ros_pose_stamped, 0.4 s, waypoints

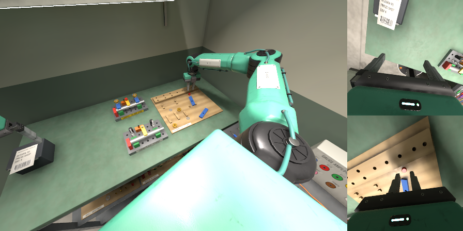R 594 -616 929, -1 -1 -100, -45 -89 1, 27. L 567 237 1093, 0 0 -100, 0 -100 0, 110. Base. Head -40 48. Camera 116 -52 1445, 51 -43 -75, -64 -77 0
right_pose: {position: {x: 0.5945, y: -0.6161, z: 0.9293}, orientation: {x: 0.973, y: -0.229, z: -0.003, w: 0.005}}
right_gripper: {position: 0.0273}
left_pose: {position: {x: 0.5666, y: 0.2368, z: 1.0932}, orientation: {x: -1.000, y: 0.000, z: 0.001, w: 0.000}}
left_gripper: {position: 0.1100}
base: {forward: 0.0000, left: 0.0000, turn_left: 0.000}
head: {pan: -0.695, tilt: 0.843}

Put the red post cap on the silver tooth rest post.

right_pose: {position: {x: 0.5946, y: -0.6151, z: 0.9207}, orientation: {x: 0.973, y: -0.229, z: -0.001, w: 0.005}}
left_pose: {position: {x: 0.5663, y: 0.2371, z: 1.0933}, orientation: {x: -1.000, y: 0.000, z: 0.001, w: 0.000}}
base: {forward: 0.0000, left: 0.0001, turn_left: 0.000}
